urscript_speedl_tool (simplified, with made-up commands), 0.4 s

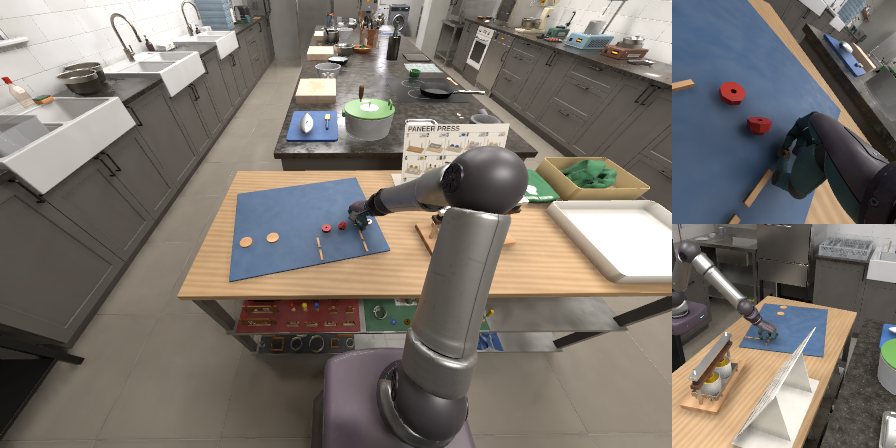R 82 651 582, 0 100 0, -51 0 86, 8, tips 17 30 106, 18 62 108, 6 43 73, -10 40 65, -21 39 59. Base. Head 0 48. Camera 1511, 0 74 67, 100 0 0

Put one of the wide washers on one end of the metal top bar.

speedl(in_tool([-0.001, 0.001, -0.022, 0.00, 0.00, 0.00]), a=5)
rq_move(255)
set_thumb([0.001, 0.003, -0.001])
set_index([0.000, 0.000, 0.000])
set_middle([0.000, 0.000, -0.010])
set_ring([0.000, 0.000, -0.007])
set_little([0.000, 0.000, -0.005])
set_base([0.000, 0.000, 0.000])
set_head([0.00, 0.00])
